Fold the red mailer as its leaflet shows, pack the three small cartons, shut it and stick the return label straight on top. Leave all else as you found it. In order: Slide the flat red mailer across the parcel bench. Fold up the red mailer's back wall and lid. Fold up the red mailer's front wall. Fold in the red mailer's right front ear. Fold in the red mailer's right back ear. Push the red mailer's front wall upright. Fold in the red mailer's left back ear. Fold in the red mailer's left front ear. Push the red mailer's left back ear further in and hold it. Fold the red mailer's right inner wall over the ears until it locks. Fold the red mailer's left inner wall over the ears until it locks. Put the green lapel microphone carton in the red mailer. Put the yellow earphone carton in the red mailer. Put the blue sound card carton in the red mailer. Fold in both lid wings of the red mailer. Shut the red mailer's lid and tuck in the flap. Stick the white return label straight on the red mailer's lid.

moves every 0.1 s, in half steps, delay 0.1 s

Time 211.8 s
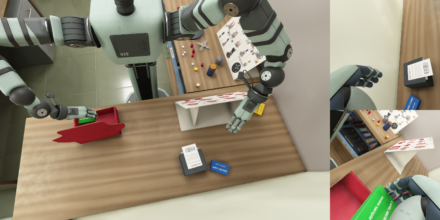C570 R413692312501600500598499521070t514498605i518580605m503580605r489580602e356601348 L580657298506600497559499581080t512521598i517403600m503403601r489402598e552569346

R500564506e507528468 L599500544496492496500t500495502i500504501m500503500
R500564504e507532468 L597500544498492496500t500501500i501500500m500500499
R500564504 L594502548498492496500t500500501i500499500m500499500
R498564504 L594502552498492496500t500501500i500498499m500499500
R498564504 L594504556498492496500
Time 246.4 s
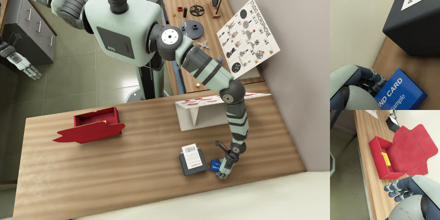C570 R335689375500600500574500433081t513492604i518587605m503587605r489587602e353588418 L582738253501600503532497595052t513494605i518430605m503430605r489430602e570637315

hold
L501490502
L501478502
L500458500e525466526
L503442501499500498500e538466547
L499430503e544480566
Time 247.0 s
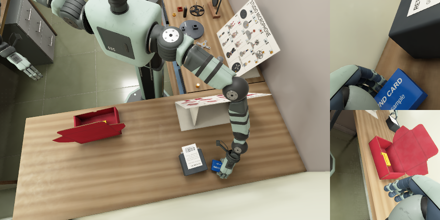C570 R336689375500600500574500433081t513492604i518587605m503587605r489587602e353588418 L582733252501600503532497595052t513494604i518430605m503430605r489430602e573633318

L495422504e540502572
L493414505
L492402506
L488394507
L478394510502502499500
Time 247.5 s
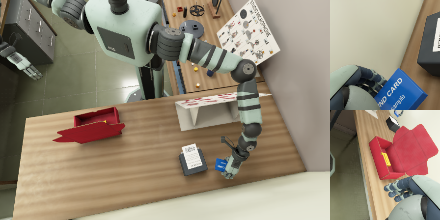C570 R336689375500600500574500433081t513492604i518587605m503587605r489587602e354588418 L581711253501600502532498595052t513494604i518430605m503430605r489430602e583633336

L463398510502506499500
L443412510502508499500
L424428511500510500500
L409442511499512498500
L401454513499514498500
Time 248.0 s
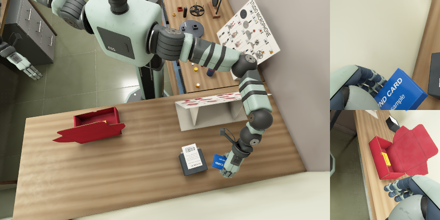C570 R336689375500600500574500433081t513492604i518587605m503587605r489587602e353588418 L568686254502600502538497593052t513494604i518430605m503430605r489430602e584633340

L396458512499516498500
L396460513499516498500
L399460514499514498500
L399460514497514499500
L399460514497514499500
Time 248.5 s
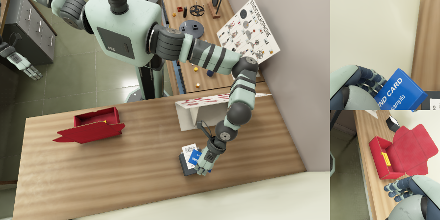C570 R335689375500600500574500433081t513492604i518587605m503587605r489587602e353588418 L540674257505600501550497587052t513494604i518430605m503430605r489430602e582629334

L397460514499516498500
L398460512499516498500
L397462510497516499500
L397464508497514499500
L396468506499514498500
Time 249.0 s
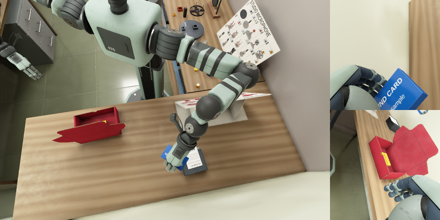C570 R335689375500600500574500433081t513492604i518587605m503587605r489587602e354588418 L512664260507600498562498579052t513494604i518430605m503430605r489430602e575620321

L397474508499514498500
L393480516498514501500
L396486521498512501500
L396492528499512498500
L396494532499512498500
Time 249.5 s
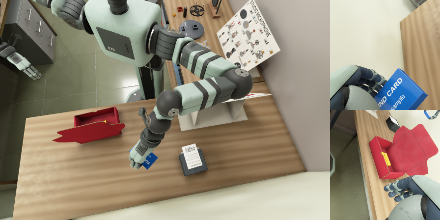C570 R335689375500600500574500433081t513492604i518587605m503587605r489587602e354588418 L483658263508600496571498570052t513494604i518430605m503430605r489430602e558607306

L401496539498510501500
L403496547498510501500
L407496552499510498500
L408496560499510498500e406474480
L412498564498510501500
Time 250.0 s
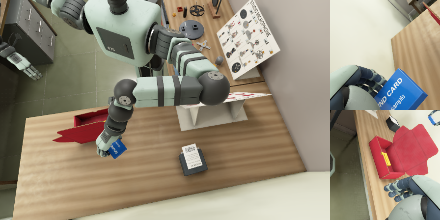C570 R335689375500600500574500433081t513492604i518587605m503587605r489587602e354588418 L455657273509599494578497563052t513494604i518430605m503430605r489430602e536597297

L419498570498510501500
L424496575500510500500
L429496581500510500500e408478510
L433498586497510499500e408482514
L439500590499510498500
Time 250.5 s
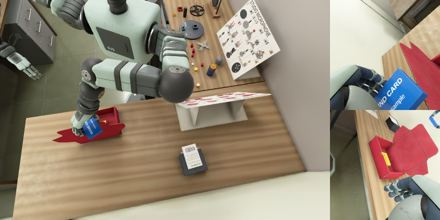C570 R335689375500600500574500433081t513492604i518587605m503587605r489587602e354588418 L430656295509599491584497555052t513494604i518430605m503430605r489430602e506589298

L441510585500510500500
L441534569503508501500
L448562547505504502500
L467586523507498506500
L485602506508494508500
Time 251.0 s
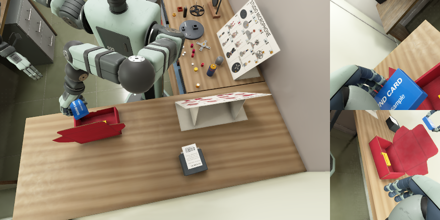C570 R335689375500600500574500433081t513492604i518587605m503587605r489587602e354588418 L415664312509599492587496549052t513494604i518430605m503430605r489430602e488590302

L499606498509492507500
L503606497509494505500
L503608497506494504500
L503608497504494505500e491582484
L504606498503496503500e494588487
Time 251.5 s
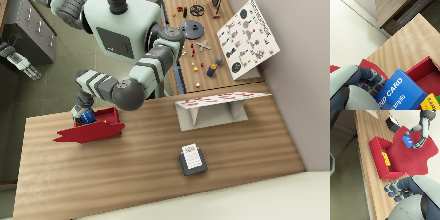C570 R335689375500600500574500433081t513492604i518587605m503587605r489587602e354588418 L413693313504600500584496554052t513494604i518430605m503430605r489430602e481608297

L504606498
L502606499501500502500
L503594501
L503570501
L503542501
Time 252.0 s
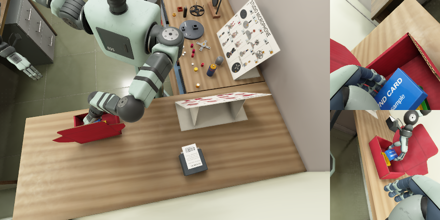C570 R335689375500600500574500433081t513492604i518587605m503587605r489587602e354588418 L413722312503600502583496555052t513494604i518430605m503430605r489430602e479630296

L503524501
L503512501
L503504501
hold
hold
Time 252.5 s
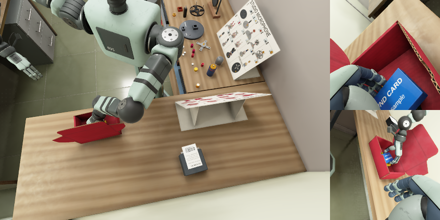C570 R335689375500600500574500433081t513492604i518587605m503587605r489587602e354588418 L413729312503600502583497555052t513494604i518430605m503430605r489430602e478634297

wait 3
L504498500
hold
hold
R509504457497498499500e486510469 Lt499490500i499505500m501504500
R516510412496494495500e475522439 Lt500496500i500502500m500501500
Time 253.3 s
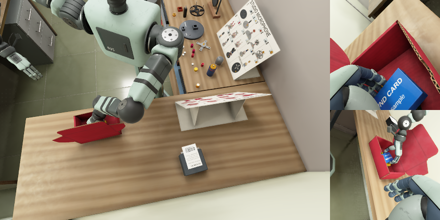C570 R335689374500600500574500433081t513492604i518587605m503587605r489587602e354588418 L413729312503600502583497555052t513494604i518430605m503430605r489430602e478634297

R518514396497492493500e474534435 L502496499t500501500i501500500m499500500r500499500
R517514394495494493500 L502488499i500499500m500499500
R518512396493494494500 L503464501t500501500i500499500e507482495
R519510398493494494500 L503436503i500499500m500499500r500498500e509464492
R519510398496494495500 L503414503t500502500i500498500m500497500r500497500e510448493
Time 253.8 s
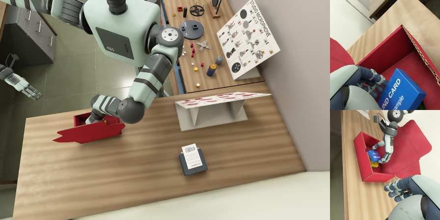C570 R340693345507600496578492438081t513492604i518587605m503587605r489587602e348596403 L413724312503600502583497555055t513496604i518428605m503429605r489429602e479632296

R520510395496492495500 L505406502t500505500i500493500m500493500r500493500
R520512395493492494500 L504430500t500504500
R518512396493494494500 L503460501
R518512396493494494500 L501482502r500498500
R518512396493494494500
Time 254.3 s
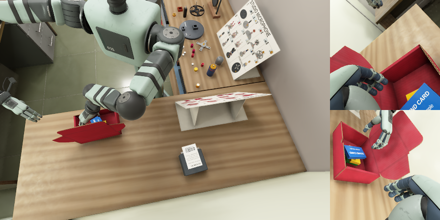C570 R344697316513599493582485444081t513492604i518587605m503587605r489587602e346610383 L413707312502600502583497555066t513500604i518422605m503422605r489422602e481619295

R519512398494492496500
R519510402496494495500
R514506442497498497500
R506502484
R502496504498500501500
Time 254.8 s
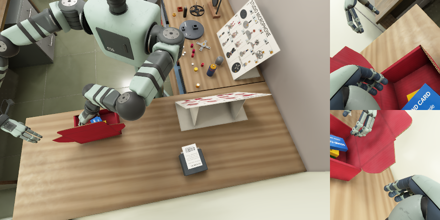C570 R348700293518598490583480449081t513492604i518587605m503587605r489587602e353629365 L413707312503600502583497555066t513500604i518421605m503422605r489421602e481619295

R502496505
hold
hold
hold
R505496502
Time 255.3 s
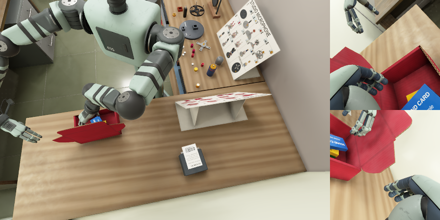C570 R348700293518598490583479449081t513492604i518587605m503587605r489587602e353629365 L413707312503600502583497555066t513500604i518421605m503422605r489421602e481619295

R508494503 L504500500
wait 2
L503498501
hold
B500499501
B498495505
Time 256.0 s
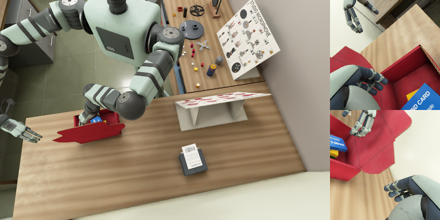C570 R349700293518598490583480449081t513492604i518587605m503587605r489587602e353628365 L413707312503600502583497555066t513500604i518421605m503422605r489421602e481619295

B496487513
B494478521
B493471529
B491464536
B489457542
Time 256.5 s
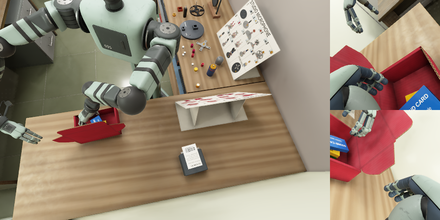C570 R349700291518598491586480454081t513492604i518587605m503587605r489587602e348628364 L412707314502600502580497560066t513500604i518421605m503422605r489421602e480619301

B487451548
B487448552
B487444556
B486442558
B486440559
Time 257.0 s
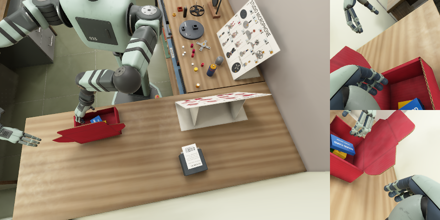C570 R348700287519598494593480471081t513492604i518587605m503587605r489587602e334628357 L406706320502600502567497574066t513500604i518421605m503422605r489421602e475619320

B486440559
B486442557
B487445554
B488448551
B488453547
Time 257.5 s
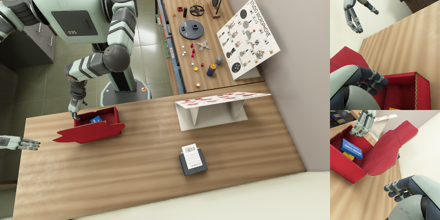C570 R347700280521598499598479492081t513492604i518587605m503587605r489587602e319628346 L396707326502600503549497587066t513500604i518421605m503422605r489421602e465619341

B489457543
B491464536
B493471528
B494479521
B496487513
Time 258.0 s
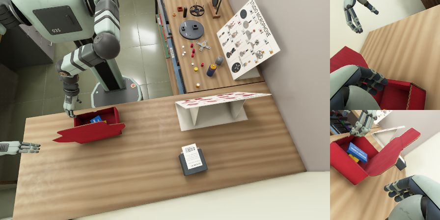C570 R348700276521598502598479507081t513492604i518587605m503587605r489587602e310628337 L390707329501600503536497593066t513500604i518421605m503422605r489421602e456619354

hold
hold
hold
hold
hold
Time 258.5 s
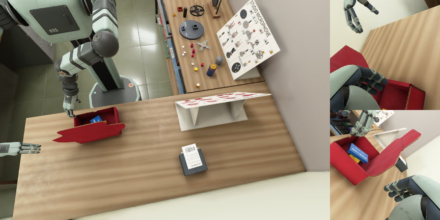C570 R349700275520598502598480509081t513492604i518587605m503587605r489587602e309628335 L390707329501600503534497594066t513500604i518421605m503422605r489421602e454619356

hold
hold
hold
hold
R519500506 L545492494498512501500
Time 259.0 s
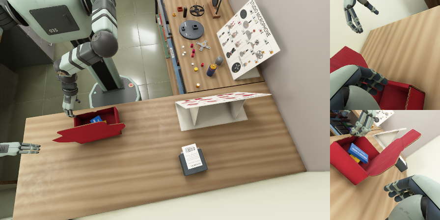C570 R348700275520598502597479509081t513492604i518587605m503587605r489587602e309628335 L389707329501600503534497594066t513500604i518421605m503422605r489421602e454619356

R531502509500498500500 L588488486495522503500
R527500508 L606484484493526504500
L606486486493528503500e614496557
L606486488493530503500e606502566
R497498503 L602488493495532503500e594502571
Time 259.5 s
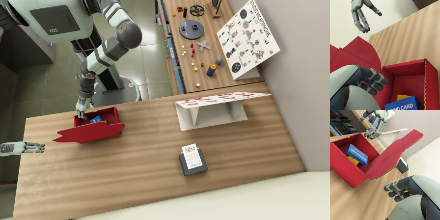C570 R353700276520598503597480510081t513492604i518587605m503587605r489587602e310628335 L410704325499600499550501586066t513500604i518421605m503422605r489421602e478616366

L604488502495534503500e583500575
L605490508496534501500e568500571
L606492512498534501500
L605496516498536501500
L605494516498536501500
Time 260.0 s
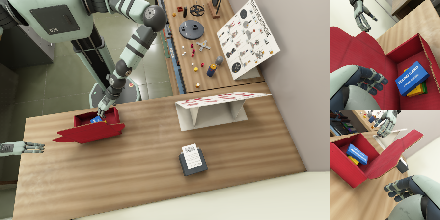C570 R353700276520598502597480510081t513492604i518587605m503587605r489587602e310628335 L438702325495600497574506567066t513500604i518421605m503422605r489421602e500616385

L602494512497534503500
L602496495497530505500
L596498475497524505500
L588500457496516507500
L578500440496510509500
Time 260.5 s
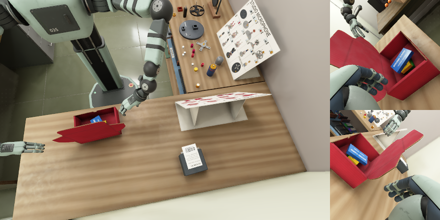C570 R353700276520598502597480510081t513492604i518587605m503587605r489587602e310628335 L466701325490599495590511542066t513500604i518421605m503422605r489421602e504616393

L568502436495506511500
L564502437495504511500
L544500459
L518498486
hold
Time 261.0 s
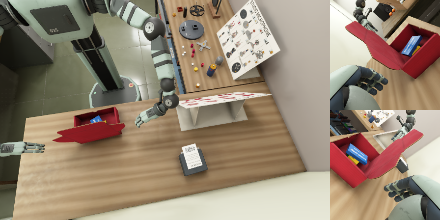C570 R353701276520598502597480510081t513492604i518587605m503587605r489587602e310628335 L484702309481598493591521536066t513500604i518421605m503422605r489421602e497627381

hold
L500498502
hold
hold
R497498503
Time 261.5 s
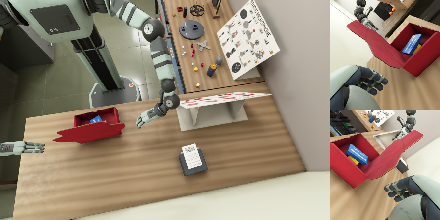C570 R353700276520598502597480510081t513492604i518587605m503587605r489587602e310628335 L484701308481598492591520536066t513500604i518421605m503422605r489421602e496627380

hold
hold
R499498504
hold
Lt501499500i500499500
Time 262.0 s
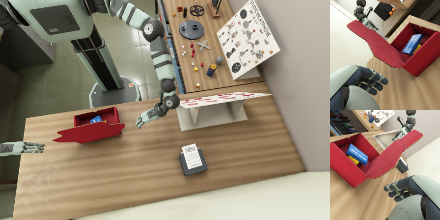C570 R352700276520598502597480510081t513492604i518587605m503587605r489587602e310628335 L484701308481598492591520536066t513500604i518421605m503422605r489421602e496627380

Lt518492501i500492498m500495500r500499500
Lt540468494i502478493m500482500r499489498
Lt547446479i503469485m500467494r498476494
Lt528432464i504469480m500463487r497469488
Lt500440463i503479482m501472485r497470482
